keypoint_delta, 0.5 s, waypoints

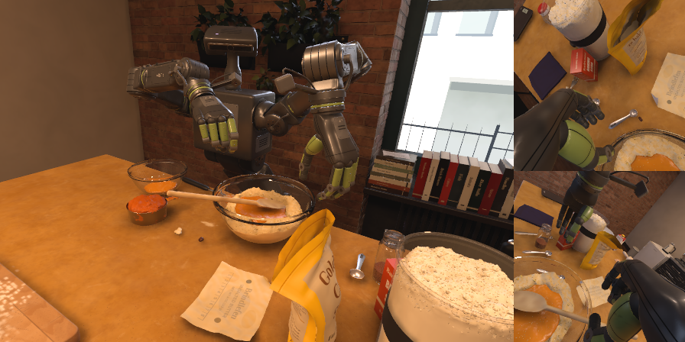R -56 207 624, 21 96 -18, 41 -25 -87, 25, tips 17 19 107, 16 75 107, 6 43 74, -10 41 66, -21 39 60. L 121 227 523, -24 92 29, -58 -38 72, 41, tips 15 -19 124, 21 -75 125, 4 -75 125, -13 -75 122, -28 -78 109. Camera 410, 2 36 93, 100 -4 0

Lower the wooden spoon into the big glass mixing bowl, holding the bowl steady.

done
